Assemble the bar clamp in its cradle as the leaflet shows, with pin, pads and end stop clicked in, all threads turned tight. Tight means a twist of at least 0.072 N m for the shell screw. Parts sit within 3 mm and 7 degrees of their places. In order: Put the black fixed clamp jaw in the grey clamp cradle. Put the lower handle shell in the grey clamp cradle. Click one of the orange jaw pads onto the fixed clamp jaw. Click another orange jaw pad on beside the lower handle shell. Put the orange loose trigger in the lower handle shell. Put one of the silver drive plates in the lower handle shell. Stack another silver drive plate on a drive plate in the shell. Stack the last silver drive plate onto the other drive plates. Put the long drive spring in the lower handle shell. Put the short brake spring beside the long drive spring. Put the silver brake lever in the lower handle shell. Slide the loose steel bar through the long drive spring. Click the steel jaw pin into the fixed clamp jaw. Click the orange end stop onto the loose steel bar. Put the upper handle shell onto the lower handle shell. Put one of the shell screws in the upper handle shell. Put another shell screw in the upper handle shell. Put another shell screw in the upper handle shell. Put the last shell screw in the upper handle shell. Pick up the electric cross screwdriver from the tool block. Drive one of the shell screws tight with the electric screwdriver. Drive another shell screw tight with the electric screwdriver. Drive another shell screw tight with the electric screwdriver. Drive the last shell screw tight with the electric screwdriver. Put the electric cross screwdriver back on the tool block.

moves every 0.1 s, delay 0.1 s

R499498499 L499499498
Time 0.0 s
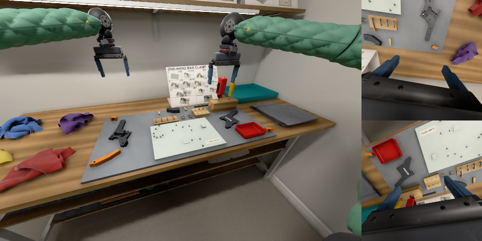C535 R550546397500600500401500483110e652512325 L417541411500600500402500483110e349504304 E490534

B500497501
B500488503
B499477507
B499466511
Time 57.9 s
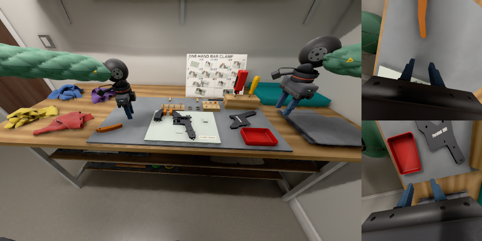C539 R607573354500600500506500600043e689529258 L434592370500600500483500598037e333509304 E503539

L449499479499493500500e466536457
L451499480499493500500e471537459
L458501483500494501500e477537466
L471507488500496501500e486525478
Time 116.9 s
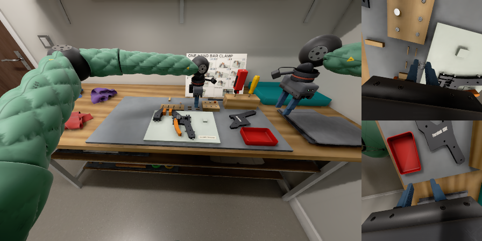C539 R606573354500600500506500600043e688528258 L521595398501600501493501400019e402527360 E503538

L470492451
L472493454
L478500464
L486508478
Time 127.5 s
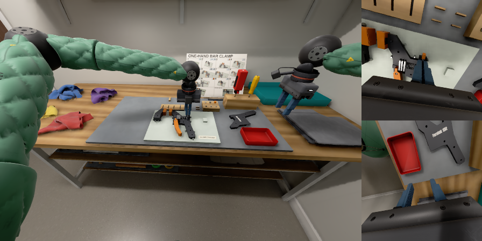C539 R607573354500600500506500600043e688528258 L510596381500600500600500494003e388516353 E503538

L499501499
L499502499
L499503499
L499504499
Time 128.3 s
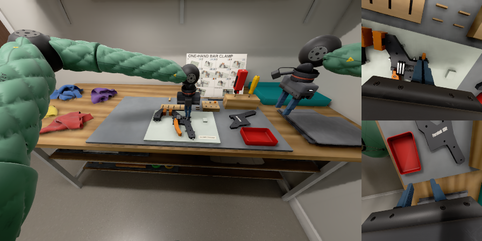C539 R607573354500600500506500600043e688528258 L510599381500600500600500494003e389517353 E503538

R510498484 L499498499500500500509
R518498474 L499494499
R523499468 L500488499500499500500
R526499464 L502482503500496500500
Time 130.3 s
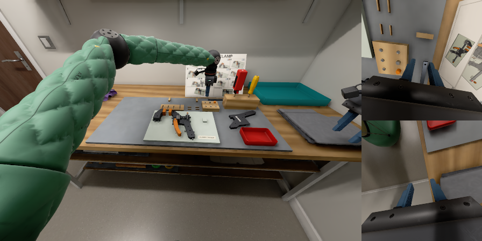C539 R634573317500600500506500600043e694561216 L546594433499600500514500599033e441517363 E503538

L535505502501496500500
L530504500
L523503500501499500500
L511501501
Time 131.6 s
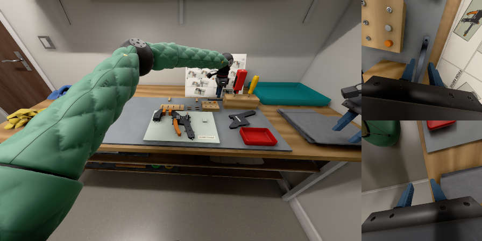C539 R634573317500600500506500600043e694561216 L563598435500600501507499600033e460523363 E503538

L499507499
L499512498499499500500
L499512498
L499511499
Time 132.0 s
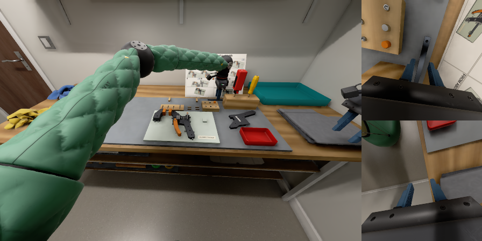C539 R634573317500600500506500600043e694561216 L563602435500600500506500600033e460525363 E503538

L499508499
L499504499
hold
hold
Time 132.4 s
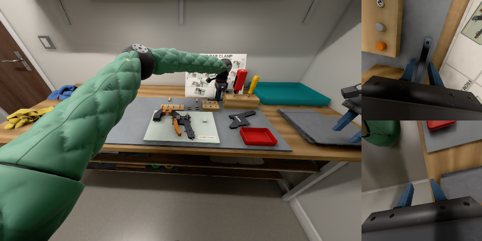C539 R634573317500600500506500600043e694561216 L563605435500600500506500600033e460527364 E503538

L499498499500500499467
hold
hold
hold
hold
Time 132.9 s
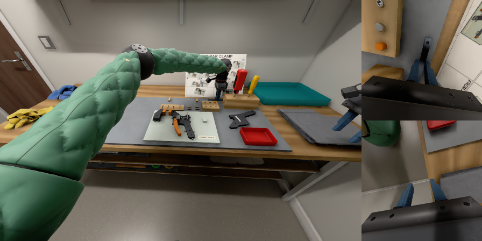C539 R634573317500600500506500600043e694561216 L563605435500600500506500600015e460527364 E503538

hold
L499497499
L498492499
L497486499
L494481499501500500500
L489478499
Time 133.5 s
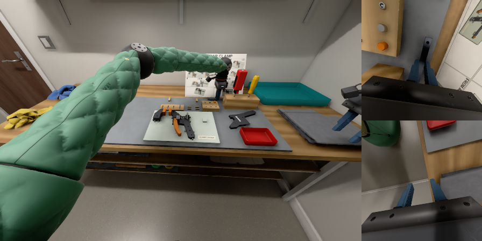C539 R634573317500600500506500600043e693561216 L563603435500600500506500600015e459526363 E503538

L480477500
L472477500
L466477501
L464479500499500499500
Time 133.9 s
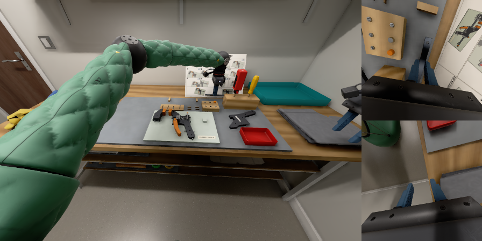C539 R634573317500600500506500600043e693561216 L556595436499600501506499600015e452520363 E503538

L460482500
L456485499
L451490498e465493498
L449494498
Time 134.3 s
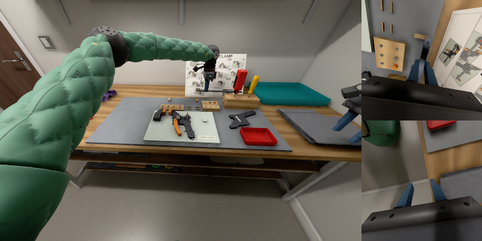C539 R634573317500600500506500600043e694561216 L540588436500600500506500600015e437515362 E503538

L448495498
L448496498
L453496498
L462496498
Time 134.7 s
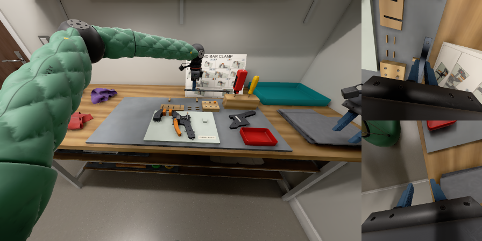C539 R634573317500600500506500600043e694561216 L519587436500600500506500600015e418511360 E503538

L472496498
L480496498
L489497498
hold
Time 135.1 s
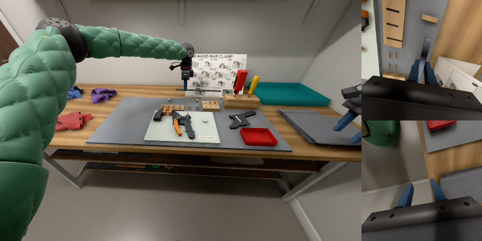C539 R635573317500600500506500600043e694561215 L507586435500600500506500600015e408510358 E503538

hold
hold
hold
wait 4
L499498494500506499500
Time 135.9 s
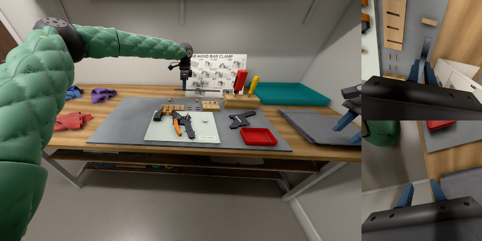C539 R634573317500600500506500600043e694561215 L506586435500600500506500600015e407510357 E503538

L498498488500512499500
L496498480501520499500
L496497475500525499500
L497498472500527499500
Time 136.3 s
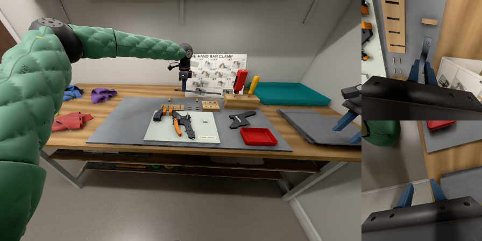C539 R634573317500600500506500600043e694561215 L505586431500600500522500597015e404511356 E503538

L498499472500529500500
L499499473500528500500e494503499
L501498472499529500500
L502498473499529499500
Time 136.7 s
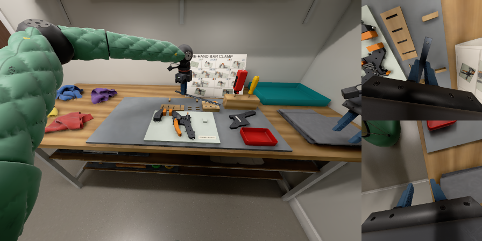C539 R635573318500600500506500600043e694561215 L505586420500600501559500581015e397511355 E503538

L503498473500528499500
L505499473500529499500
L507498473500529500500
L509499473499529500500
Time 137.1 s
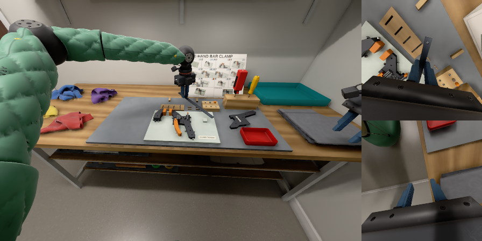C539 R634573318500600500506500600043e694561216 L507586409501600501587499550015e393512354 E503538

L511498474499528500500
L511499474499528500500e507504504
L512499474500529499500
L514498475500529499500
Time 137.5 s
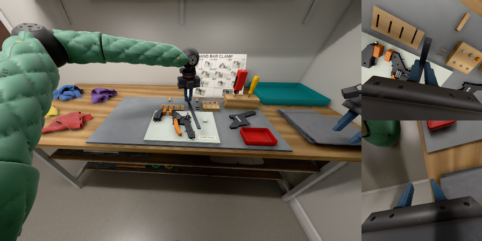C539 R635573318500600500506500600043e694561216 L511586399500600500599500511015e393513354 E503538

L516499476499529500500
L518499478499528500500
L521500479500528500500
L524499481500528500500
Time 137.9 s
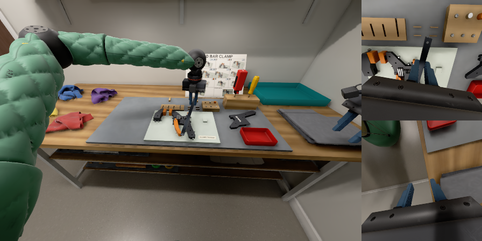C539 R635573318500600500506500600043e694561216 L518586389500600500595500469015e396515356 E503538

L528499482499528500500e528505510
L532500484499529500500
L534500486499528500500
L536501487500528500500
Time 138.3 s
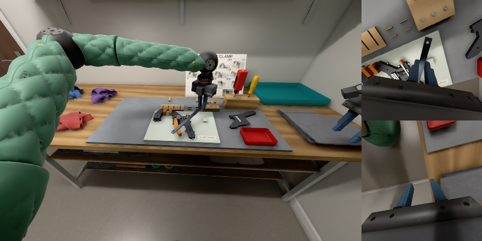C539 R634573318500600500506500600043e694561216 L529587383500600500574500433015e406516359 E503538

L537500488500528500500
L536500487500528500500
L537500487500529500500
L540501488500527500500
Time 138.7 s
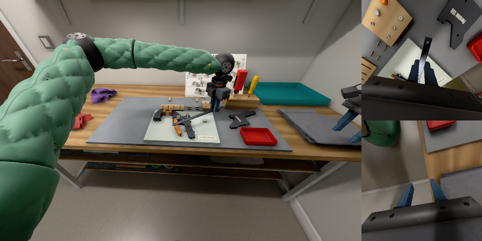C539 R634573318500600500506500600043e694561216 L544588378500600499542500409015e419520363 E503538

L542503489500525500500e548509506
L544504490500521500500
L541505492501516501500
R498498499 L533510494501511501500
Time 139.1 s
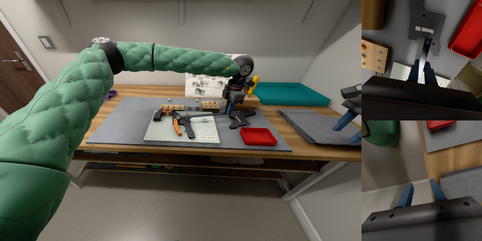C539 R634573318500600500506500600043e694561216 L562590373499600500506500400015e436523365 E503538

L522513496501507500500
L510515498500503500500
L503514498
L499508499
